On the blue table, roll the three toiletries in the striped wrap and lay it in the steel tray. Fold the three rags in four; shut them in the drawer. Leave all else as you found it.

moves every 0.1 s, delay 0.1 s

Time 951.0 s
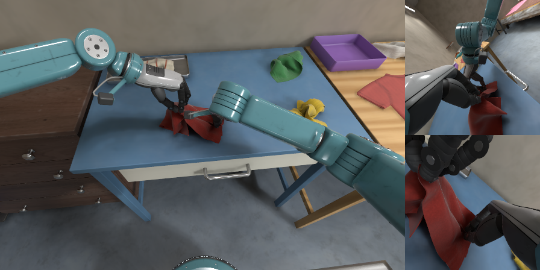C554 R512616348497600503510497599000t514533624i521547624m504547625e578582293 L485592340523597504404523485000t515463625i521451625m504450625e400543288 E494554

R514498503 L504508498
R514498503500500502500 L504509498500500501500
R514498503500499502500 L504509498
R514498503 L505508498500500501500
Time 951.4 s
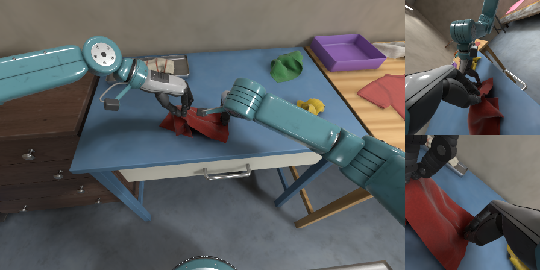C554 R519615349495600503510497599000t513534624i521547624m504547625e584582291 L487596339522598504404522485000t515463625i521451625m504450625e401544288 E494554

R514499504500499501500 L507508499500500502500
R513500504500498501500 L509509499500500503500
R514500504500497501500 L510509499499499503500e510496506
R514500504500497501500 L510509499499500503500e511496506
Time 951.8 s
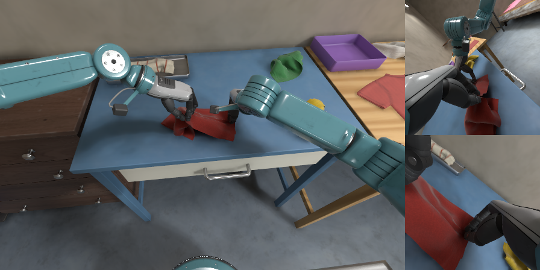C554 R524614351493600503508498600000t513534624i521547624m504547625e589581289 L489599338519598503403519485000t515463625i521451625m504450625e404545290 E494554

R514500504500497501500 L510509499500500503500
R514500504500498501500 L510510499500500503500
R514500504500498501500e514494496 L510510499500500503500
R514500504500498501500e514493496 L511510499500500503500
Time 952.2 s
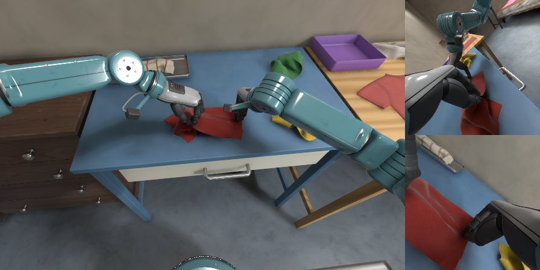C554 R530614353491600503503498600000t514534624i521547624m504547625e595579287 L493604338515599503402515484000t515463625i521451625m504450625e408544292 E494554

R514500504500497501500 L511509500500500503500
R513500503500497501500 L511509500499500503500
R513501503501497500500 L511509500
R512502503501497500500 L512509500500500502500
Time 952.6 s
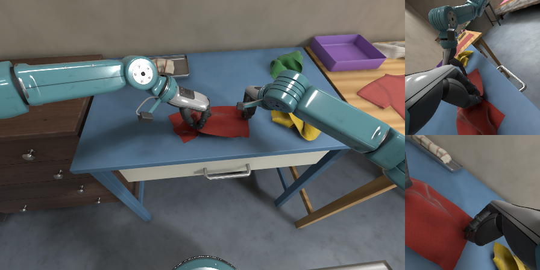C554 R536614354490599502500497600000t514534624i521547624m504547625e600577285 L498608338510599502402510485000t515463625i521451625m504450625e414544295 E494554

R512502503500497500500 L512509500500500503500
R513501504500498500500 L512508500500500503500
R512501504500497500500 L511508500
R511501503500497500500 L511508500500500502500
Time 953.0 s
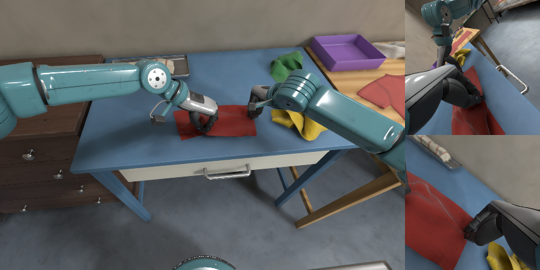C554 R541615356490599503495497600000t514534624i521547624m504546625e604575283 L503611338506600502401506484000t515463625i521451625m504450625e419545296 E494554

R509501502 L509507500
R508501502501498500500 L507505500499500502500
L503503500
hold
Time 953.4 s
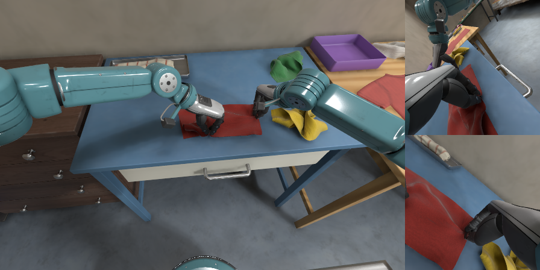C554 R545615357490599503492496600000t514534624i521547624m504546625e607574281 L507614338504600501401504484000t515463625i521451625m504450625e424546297 E494554

hold
L500502500
L500503500e501498501
L500504500
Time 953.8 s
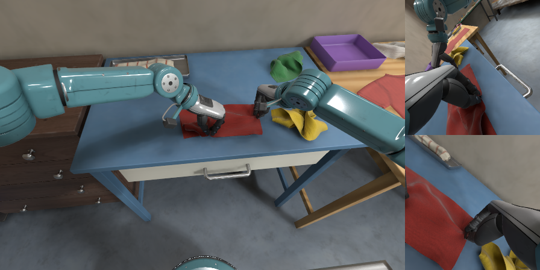C554 R546615357490599503491496600000t514534624i521547624m504546625e607574281 L507615338503600501401504484000t515463625i521451625m504450625e425547297 E494554

L500503500
hold
hold
L500501500
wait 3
L499501500t502487496i499506498m500501499
L497501500t501499498i500494500m500491500
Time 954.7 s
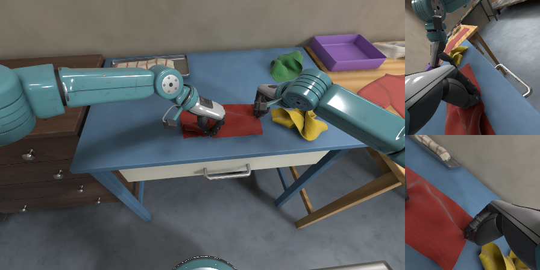C554 R546615357490599503491496600000t514534624i521547624m504546625e607574281 L507616338503600501401504484000t515463625i521450625m504450625e425546298 E494554

L496501500t500512500i500482501m500486500
L497500500t501516500i500480501m500483501
Rt503516495 L497499500t500516500i500483499m500485500
L496500500t500512499i500492499m500491500
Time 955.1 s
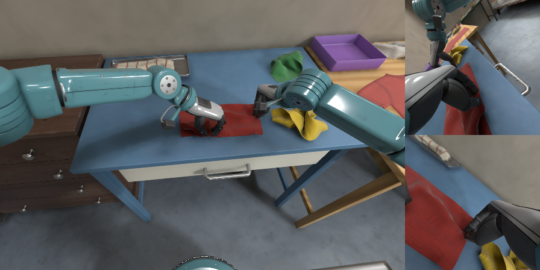C554 R546615357490599503491496600000t514534624i521547624m504546625e607574281 L506616337503600501401504484019t515471625i521436626m504437625e424546297 E494554

L496500500
L497500499t500501500
L497500499t500498501
L497501500i500501500
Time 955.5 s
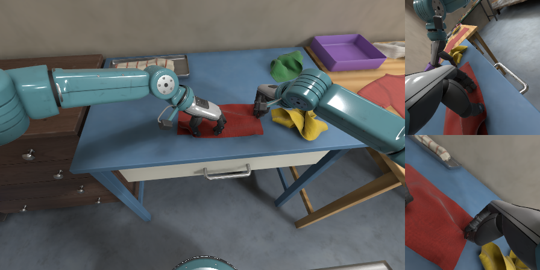C554 R546615357490599503491496600000t514535624i521547624m504546625e607574281 L504616337503600501401504484038t515481624i521428625m504428625e423546297 E494554

L497501500t500494500i500504500m500502500
L497501500t501491498i500507499m500504499
L497501500t500493499i500505499
Lt500497500m500502500
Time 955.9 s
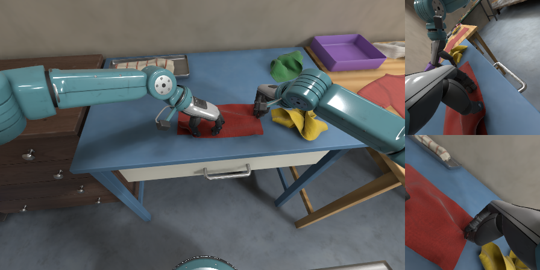C554 R546615357490599503491496600000t514535624i521547624m504546625e607574281 L503616337503600501401503484029t515475624i521432625m504430625e422546297 E494554

Lt500501500
Li500499501m500501501
Lt500502500
Lt500502501
hold
L500498500
L500496500i500501500m500501500
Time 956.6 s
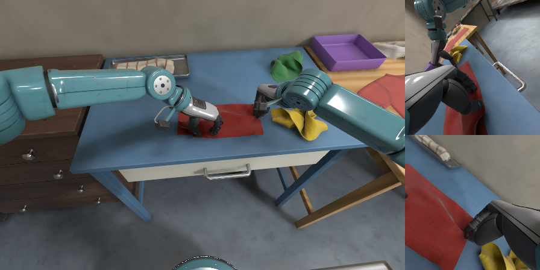C554 R546615357490599503491496600000t514535624i521547624m504546625e607574281 L503616337503600501401504484026t515473624i521433625m504432625e421547297 E494554

L499492500
L499488500t500503500i500496500m500497500
L497486501500498499500t500504500i500494500m500495500
L493486502500497499500t500504500
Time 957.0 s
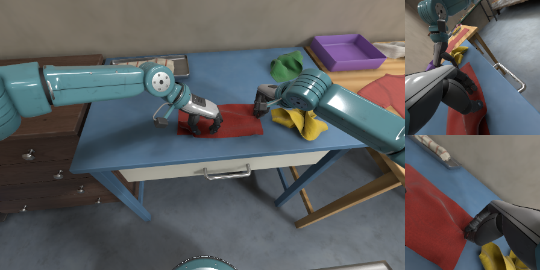C554 R546615357490599503491496600000t514535624i521547624m504546625e607574281 L502613337503600501401503484027t515475624i521433625m504432625e420545297 E494554

L485486502501495498500
L479487502501492497500
L475487503501491497500e475486491
L474487503501491497500
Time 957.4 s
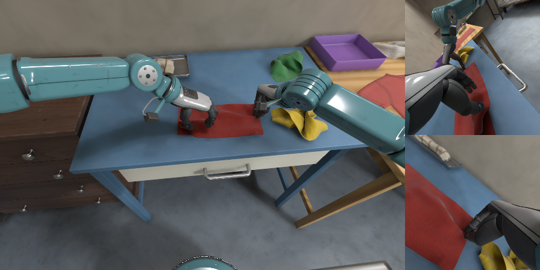C554 R545615357490599503491496600000t514535624i521547624m504546625e607574281 L497607338506600502403507477035t515478624i521428625m504428625e413541295 E494554

L474486503501490496500
R500500500 L474486503501490496500
L477488503501492497500
L483491502500494498500
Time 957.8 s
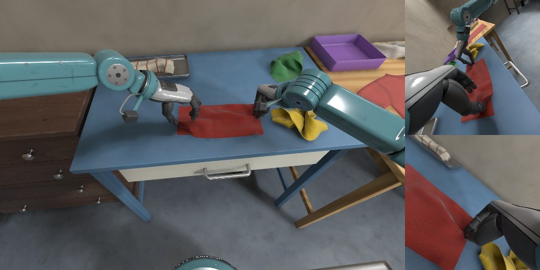C554 R546615357490599503491496600000t514535624i521547624m504546625e607574281 L486601339511599505408512463035t515479624i521428625m504428625e402536290 E494554

L490496501500496499500
hold
L499500500
hold
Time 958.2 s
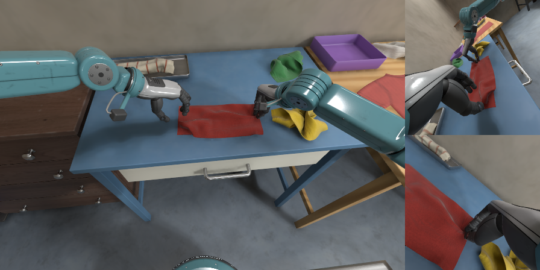C554 R546615357490599503491496600000t514535624i521547624m504546625e607574281 L481599340513599506411514458035t515479624i521428625m504428625e398534287 E494554

hold
R499498500 L497499500500499500500
R498495500 L493498500500498499500
R496490500 L487497499501497499500
R494486499499500500500 L481496498501496498500e486495489
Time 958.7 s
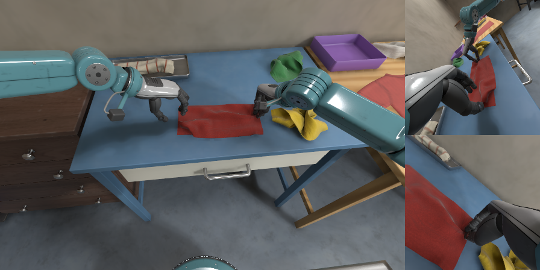C554 R545614357490599503491496600000t514535624i521547624m504546625e607573282 L479598340513599507411515456035t515479624i521428625m504428625e397534286 E494554

R493484499 L478495498501496498500
R493484500 L478495497501495498500
R493484500 L478496497501495498500
R493484499 L478496498501495498500
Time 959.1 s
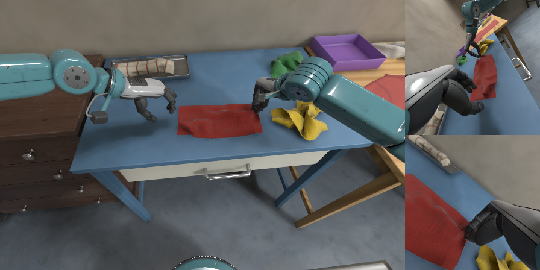C554 R543608356490599502491497600000t514535624i521547624m504546625e606572284 L471597339515598509415518451035t515479624i521428625m504428625e390533281 E494554

R490484499 L478496498501495498500
R486486499500500499500 L478496498501496498500
R483487499500500497500 L478496498501496498500
R481488499500500496500 L479497497501496498500
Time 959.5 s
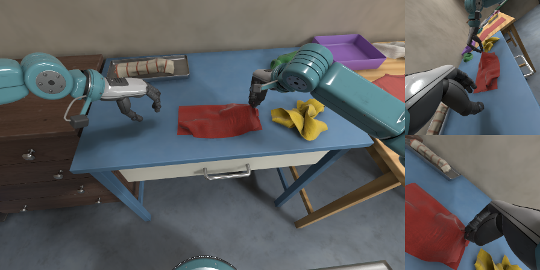C554 R538601356490599503491497600000t514535624i521547624m504546625e603571288 L462595339518598512419521446035t515479624i521428625m504428625e383533274 E494554

R480488500500500497500 L479497498501496498500e488499484
R480488499500500497500 L479498498501496498500
R480488499500500496500e483493515 L479497498502496498500
R480489499501500496500 L479497497502496498500
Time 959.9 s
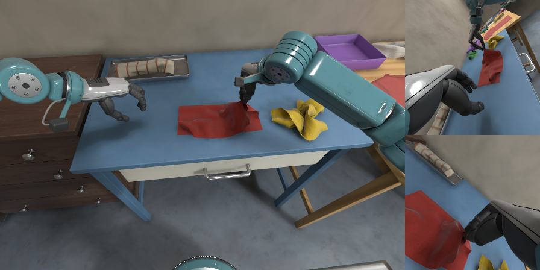C554 R530596356495600502491497600000t514535624i521547624m504546625e595570293 L453593338520597515423525441035t515479624i521428625m504428625e377533267 E494554

R479492499501500496500 L480498497501496499500
R478495499501500495500 L481498497501496499500
R477499498500500493500 L481499497502496498500
R476500498501500492500 L481499496502497498500
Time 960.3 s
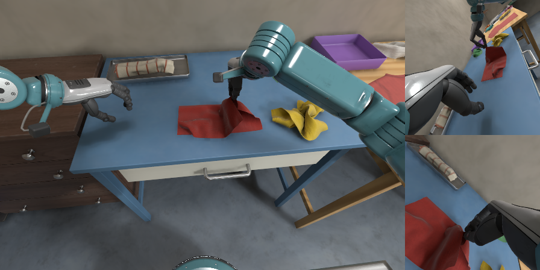C554 R522593355502600503491497600000t514535624i521547624m504546625e586567299 L444592337521596518427528438035t515479624i521428625m504428625e373535259 E494554

R476502498501500493500 L481499496501497498500
R476502499501500493500 L482498496501497498500
R476503499501500493500 L482499496502497498500
R476502498501500493500 L482499496502497499500
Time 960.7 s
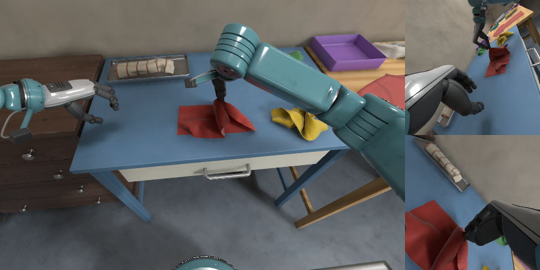C554 R512593355513599504491497600000t514535624i521547624m504546625e574566303 L436591335523595522431532435035t515479624i521428625m504428625e370537252 E494554

R477505498501500493500 L484499497501498499500
R478508498501500492500 L487499497502498498500
R479510499501500492500 L488501497
R479510499501500493500e473495501 L489500497502499498500
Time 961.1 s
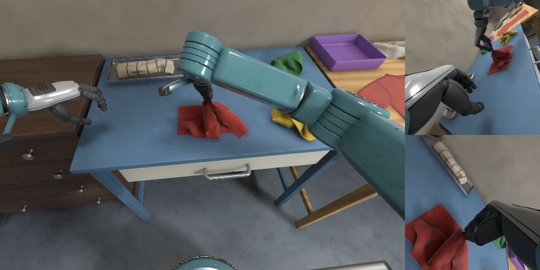C554 R502595354524597506491497600000t514535624i521547624m504546625e562565305 L430591334525594525434535433035t515479624i521428625m504428625e368538246 E494554

R479511498500500493500 L489500497502499498500
R479511498500500493500 L489500497502498498500
R479511498501499493500 L489500498
R481510499501499493500e474495497 L491501498501499499500
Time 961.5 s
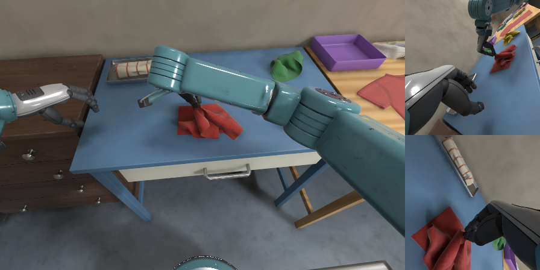C554 R494600354534594506491497600000t514535624i521547624m504546625e550563305 L425591333527592528437539433036t515479624i521428625m504428625e366539241 E494554

R485509499501500495500e479492498 L493500499
R489508499501500496500e485493499 L495501499501500499500
R492508499500500497500e488495498 L497500499
R492508499500500498500e488496498 L498500499
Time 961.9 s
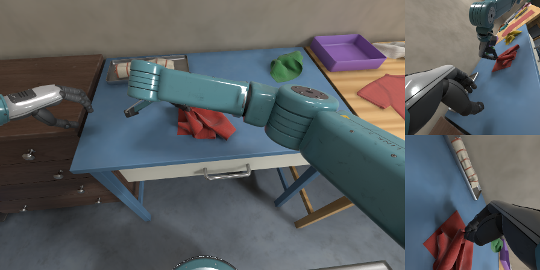C554 R488603353542590507490497599000t514535624i521547624m504546625e540561304 L422591332528591530438541433036t515479624i521428625m504428625e366540239 E494554

R492507499500500498500e488496497 L498500500
R493508499500500497500e488497497 L497501500
R493508500501500497500e487498496 L497500500501500499500
R493507500501500497500 L497500499
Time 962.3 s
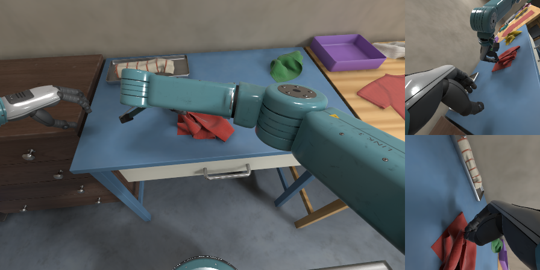C554 R484607353546589507490497599000t514535624i521547624m504546625e535559303 L421591332528591530438541433036t515479624i521428625m504428625e366540239 E494554

R493506499500500498500
R495506499500500498500 L499500500
R497504500
hold
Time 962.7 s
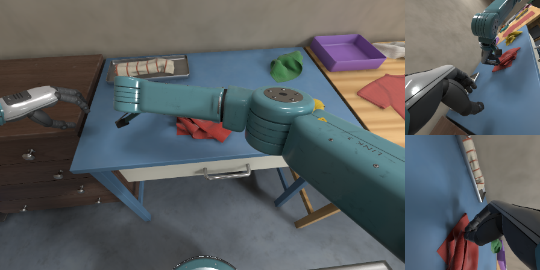C554 R482610353549587507490497599000t514535624i521547624m504546625e530559301 L420591332529591531438542434036t515479624i521428625m504428625e366540238 E494554

hold
L500500500
hold
R502498500500500501500
R505494500500500502500
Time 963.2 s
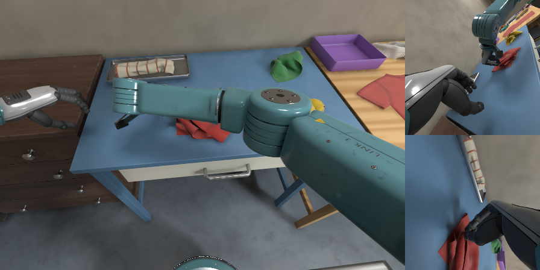C554 R482610353549587508490497599000t514535624i521547624m504546625e529559301 L420591332529591531438542434036t515479624i521428625m504428625e366540238 E494554

R510489501499499505500e520495511
R514486502499499507500e528489514
R516484502499500507500e530489513
R517483501499500507500e530492511
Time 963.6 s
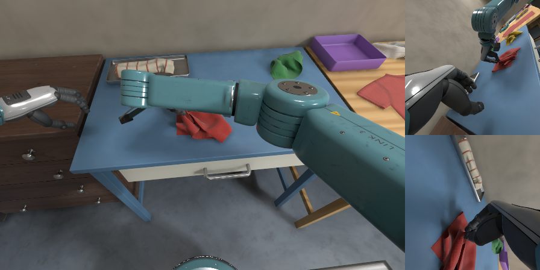C554 R485606353543590508489497599000t514535624i521547624m504546625e537557305 L420591332529591531438542434036t515479624i521428625m504428625e366540238 E494554

R518485501499500508500
R520487502499500508500
R521489502499500507500
R521489501499500507500
